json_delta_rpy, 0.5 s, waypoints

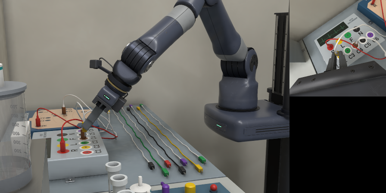R 648 278 981, 58 -21 -79, -34 -94 0, 11. Base. Camera 718 1206 1237, -23 -95 -20, -97 24 -2

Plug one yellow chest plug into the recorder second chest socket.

{"arm": {"position": {"x": -0.6, "y": -0.2, "z": -17.5}, "rotation": {"roll": 0.1, "pitch": 0.1, "yaw": -0.1}, "grip": 0.00}}
